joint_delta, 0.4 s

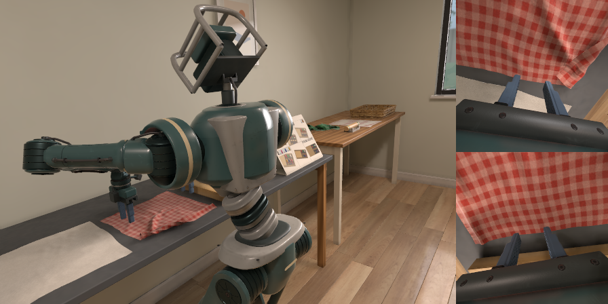R joints 80 35 -93 101 -100 83 -29, 445 -127 859, 0 0 -100, 100 9 0, 44. L joints 96 44 -114 110 -93 70 160, 417 181 859, 0 0 -100, -100 -6 0, 44. Torso joints 382. Base. Camera -569 630 1336, 68 -69 -25, -73 -68 -8

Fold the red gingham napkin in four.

R501482503461502498478500 L495490506472507501498500 B500500500
